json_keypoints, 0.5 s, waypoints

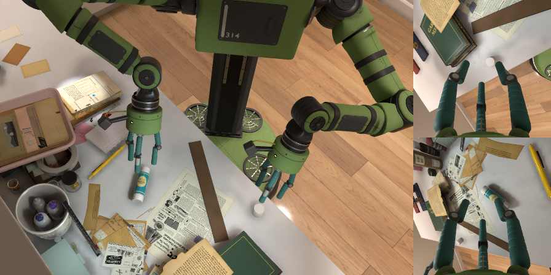R 435 -244 118, 55 -5 -84, -49 -83 -27, 55. L 485 74 112, 43 -24 -87, -80 -55 -24, 56. Camera 907 -107 1024, -52 2 -85, -6 100 6
{"right": {"points": [369.4, -238.0, 218.0, 453.5, -212.7, 128.0, 416.6, -274.7, 107.4]}, "left": {"points": [434.1, 102.9, 216.7, 454.8, 53.2, 102.9, 515.6, 94.7, 121.2]}}

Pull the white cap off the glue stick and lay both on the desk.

{"done": true}
